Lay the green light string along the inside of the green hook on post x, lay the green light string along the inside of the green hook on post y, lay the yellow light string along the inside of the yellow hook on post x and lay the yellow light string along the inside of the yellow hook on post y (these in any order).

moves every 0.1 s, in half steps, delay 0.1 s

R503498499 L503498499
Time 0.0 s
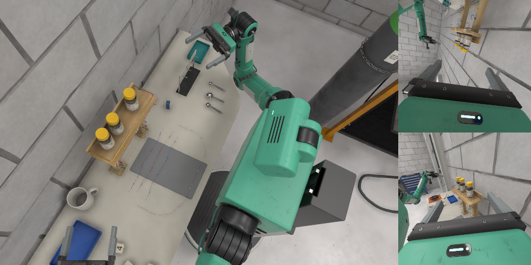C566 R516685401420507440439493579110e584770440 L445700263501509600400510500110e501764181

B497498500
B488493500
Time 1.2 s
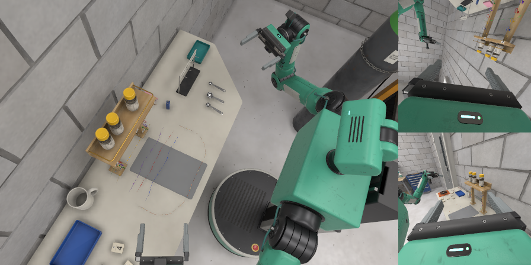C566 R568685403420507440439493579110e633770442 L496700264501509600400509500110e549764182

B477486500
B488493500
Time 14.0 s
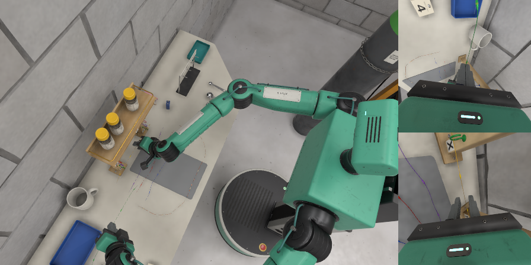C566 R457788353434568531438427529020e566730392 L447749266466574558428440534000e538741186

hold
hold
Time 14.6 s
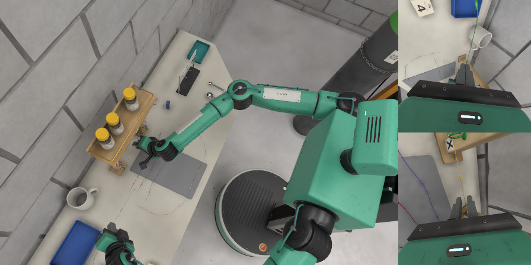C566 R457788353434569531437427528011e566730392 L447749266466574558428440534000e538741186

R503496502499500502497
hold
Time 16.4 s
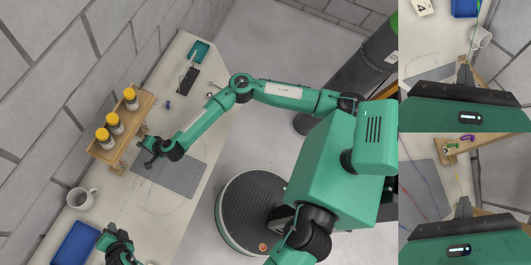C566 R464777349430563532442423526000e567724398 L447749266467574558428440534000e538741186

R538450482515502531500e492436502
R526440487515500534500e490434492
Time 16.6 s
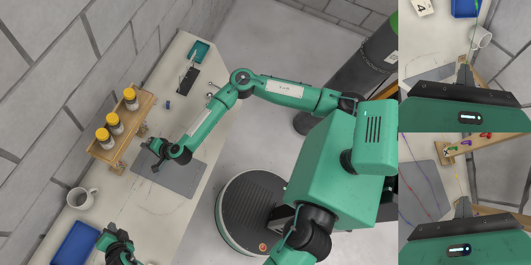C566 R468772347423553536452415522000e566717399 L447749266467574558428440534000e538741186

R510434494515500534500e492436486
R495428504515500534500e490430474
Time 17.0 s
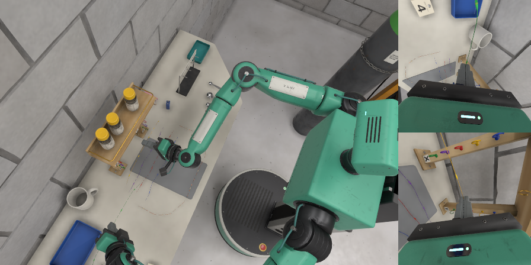C566 R467758348413528540474404511000e564702395 L447749266467574558428440534000e538741186

R486440508511500525500e493462471
R492458507508500518500
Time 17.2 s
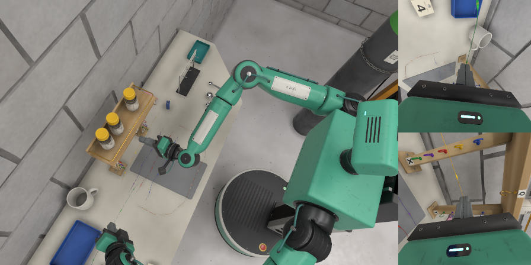C566 R465751348411518541484402507000e564696392 L447749266467574558428440534000e538741186

R495474504506500510500
R498486503
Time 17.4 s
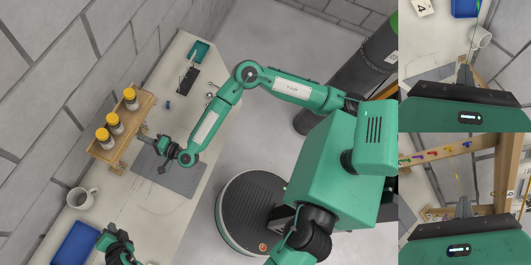C566 R465749349410514542487401506000e564696392 L447749266466574558428440534000e538741186

R502494501501500503500
hold
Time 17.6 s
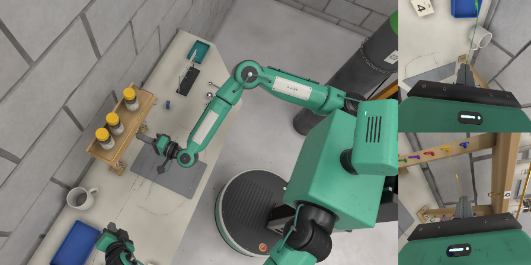C566 R464748349410512542489401505000e564696391 L447749266467574558428440534000e538741186

hold
hold
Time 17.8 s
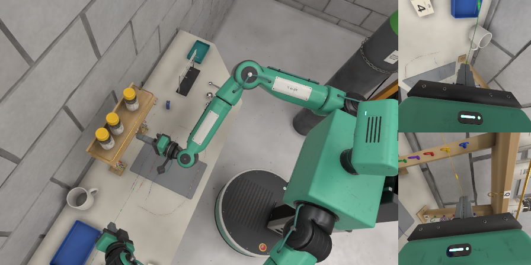C566 R464748349410512542489401505000e564696391 L447749266466574558428440534000e538741186

R503498502
hold
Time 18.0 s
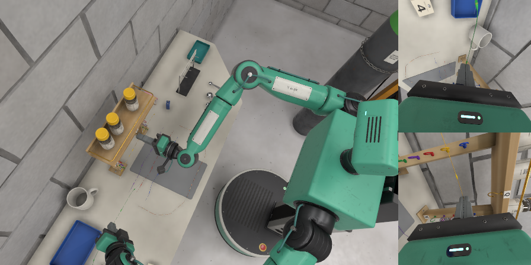C566 R464748349410512542489401505000e564696391 L447749266466574558428440534000e538741186

hold
hold
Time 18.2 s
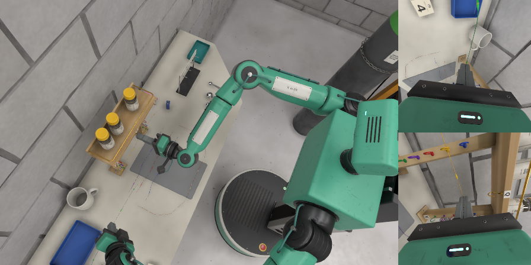C566 R464748349410512542489401505000e564696391 L447749266466574558428440534000e538741186

hold
hold
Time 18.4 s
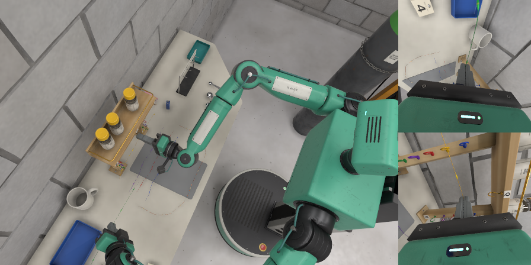C566 R464748349410512542489401505000e564696391 L447749266466574558428440534000e538741186

hold
hold
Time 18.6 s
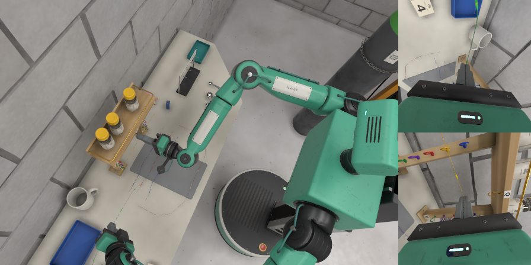C566 R464748349410512542489401505000e564696391 L447749266466574558428440534000e538741186

hold
hold
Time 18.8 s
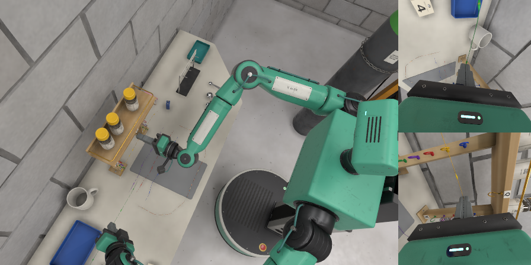C566 R464748349410512542489401505000e564696391 L447749266466574558428440534000e538741186

hold
hold
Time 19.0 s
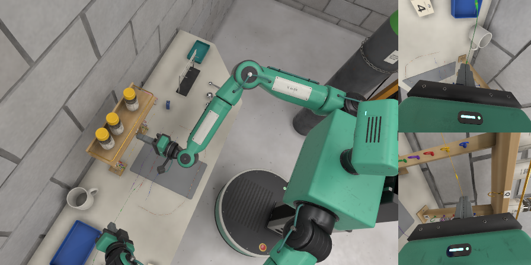C566 R464748349410512542489401505000e564696391 L447749266466574558428440534000e538741186

hold
hold
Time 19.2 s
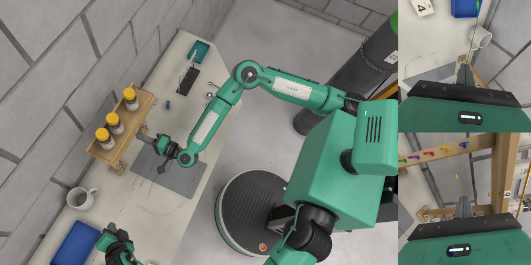C566 R464748349410512542489401505000e564696391 L447749266466574558428440534000e538741186

hold
hold
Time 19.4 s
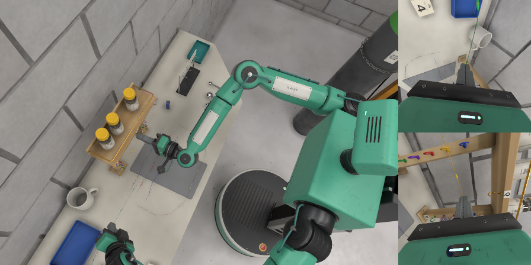C566 R464748349410512542489401505000e564696391 L447749266466574558428440534000e538741186

hold
hold
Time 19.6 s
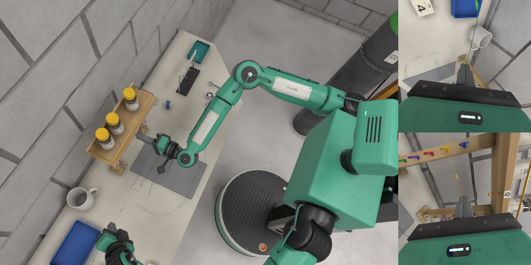C566 R464748349410512542489401505000e564696391 L447749266466574558428440534000e538741186

hold
hold
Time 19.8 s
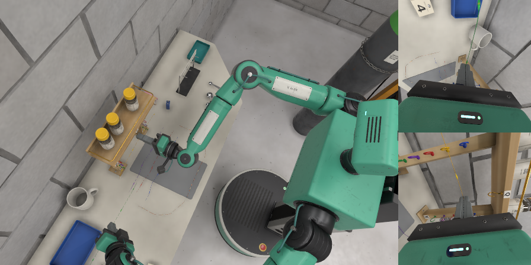C566 R464748349410512542489401505000e564696391 L447749266466574558428440534000e538741186

hold
hold
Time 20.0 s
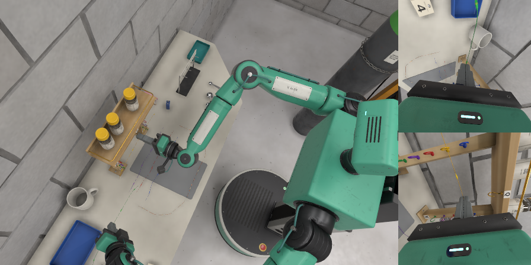C566 R464748349410512542489401505000e564696391 L447749266466574558428440534000e538741186

hold
hold
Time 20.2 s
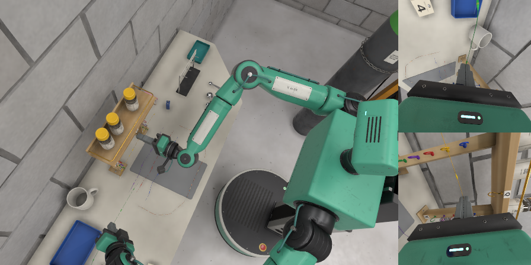C566 R464748349410512542489401505000e564696391 L447749266466574558428440534000e538741186

hold
hold
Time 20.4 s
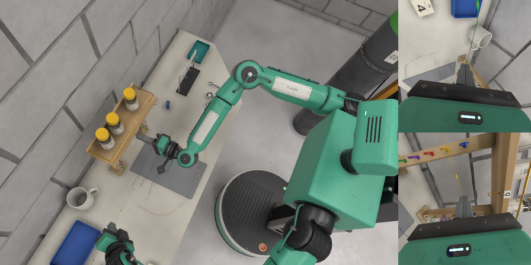C566 R464748349410512542489401505000e564696391 L447749266466574558428440534000e538741186

hold
hold
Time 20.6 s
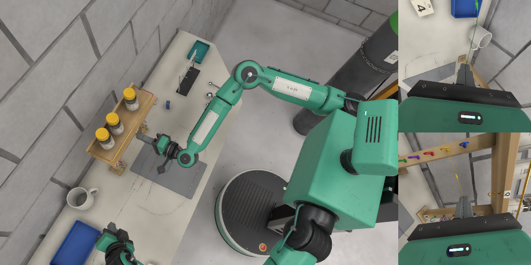C566 R464748349410512542489401505000e564696391 L447749266466574558428440534000e538741186

hold
hold
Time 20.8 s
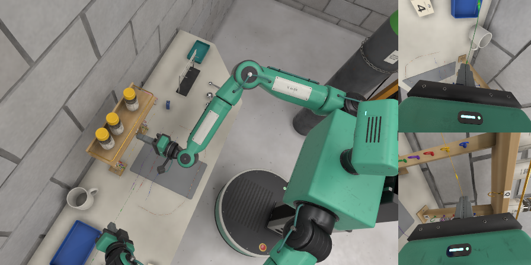C566 R464748349410512542489401505000e564696391 L447749266466574558428440534000e538741186

hold
hold
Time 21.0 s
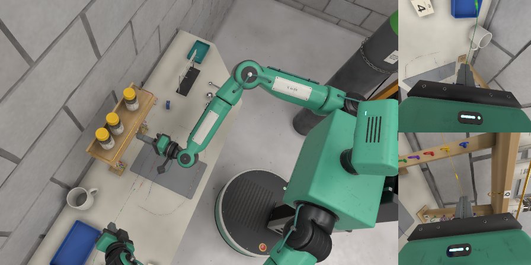C566 R464748349410512542489401505000e564696391 L447749266466574558428440534000e538741186

hold
hold
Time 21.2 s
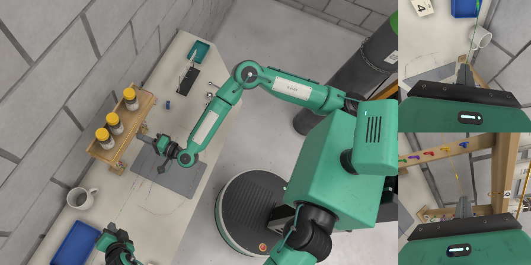C566 R464748349410512542489401505000e564696391 L447749266466574558428440534000e538741186

hold
hold
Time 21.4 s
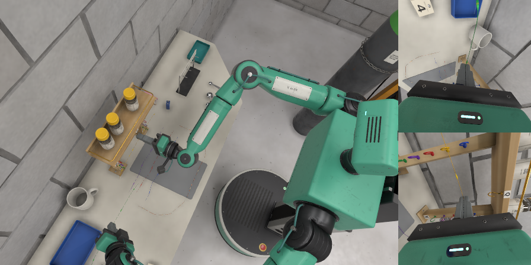C566 R464748349410512542489401505000e564696391 L447749266466574558428440534000e538741186

hold
hold
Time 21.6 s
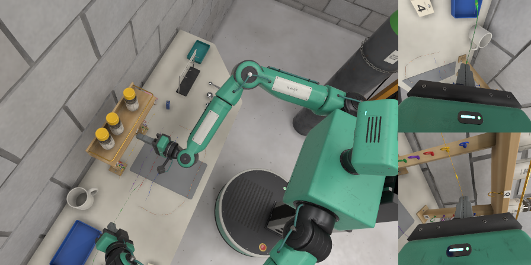C566 R464748349410512542489401505000e564696391 L447749266466574558428440534000e538741186

hold
hold
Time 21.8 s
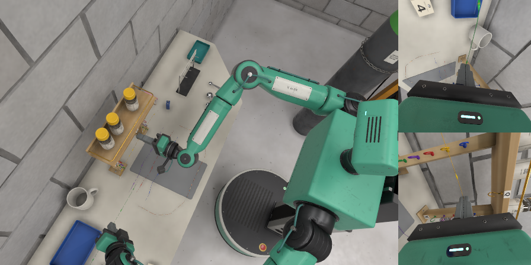C566 R464748349410512542489401505000e564696391 L447749266466574558428440534000e538741186

hold
hold
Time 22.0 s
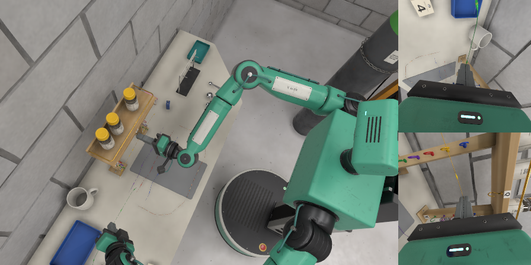C566 R464748349410512542489401505000e564696391 L447749266466574558428440534000e538741186

hold
hold
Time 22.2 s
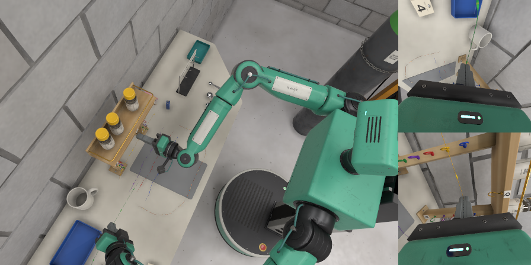C566 R464748349410512542489401505000e564696391 L447749266466574558428440534000e538741186

hold
hold
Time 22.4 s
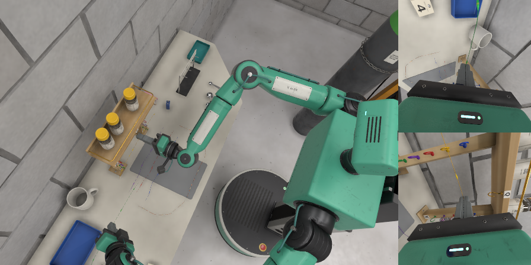C566 R464748349410512542489401505000e564696391 L447749266466574558428440534000e538741186

hold
hold
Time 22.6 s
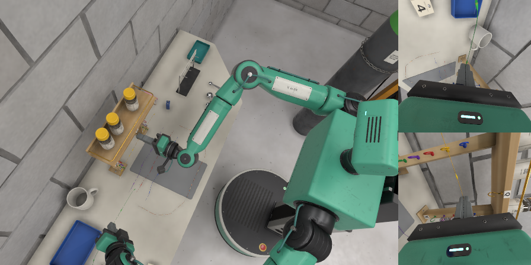C566 R464748349410512542489401505000e564696391 L447749266466574558428440534000e538741186

hold
hold
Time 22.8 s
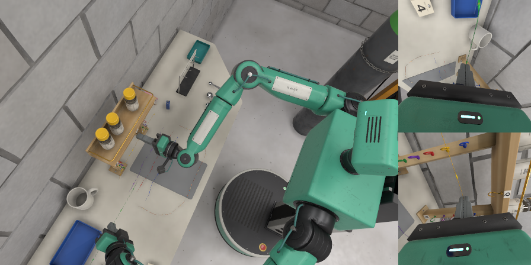C566 R464748349410512542489401505000e564696391 L447749266466574558428440534000e538741186

hold
hold
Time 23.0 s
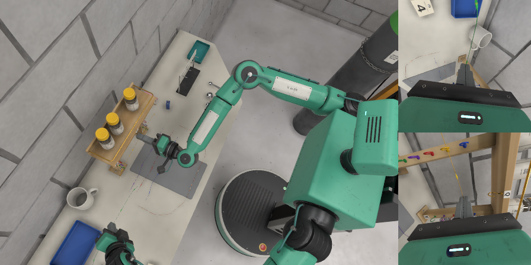C566 R464748349410512542489401505000e564696391 L447749266466574558428440534000e538741186

hold
hold
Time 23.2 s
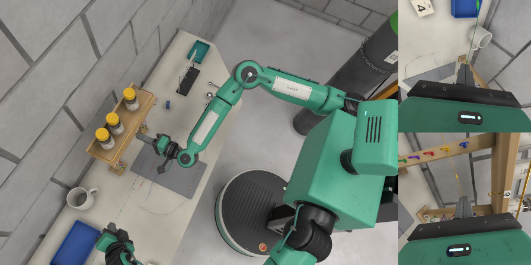C566 R464748349410512542489401505000e564696391 L447749266466574558428440534000e538741186

hold
hold
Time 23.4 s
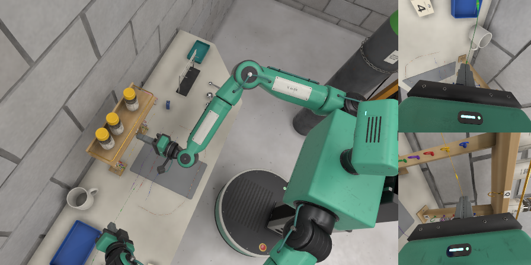C566 R464748349410512542489401505000e564696391 L447749266466574558428440534000e538741186

hold
hold
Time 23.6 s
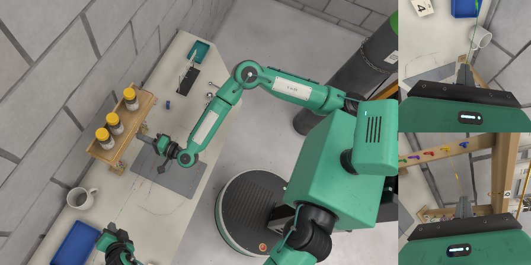C566 R464748349410512542489401505000e564696391 L447749266466574558428440534000e538741186

hold
hold
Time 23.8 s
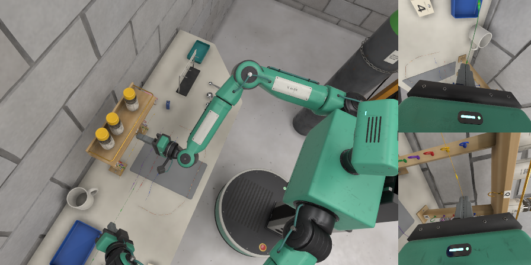C566 R464748349410512542489401505000e564696391 L447749266466574558428440534000e538741186

hold
hold
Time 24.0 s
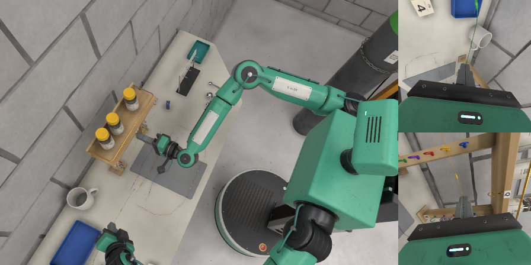C566 R464748349410512542489401505000e564696391 L447749266466574558428440534000e538741186

hold
hold
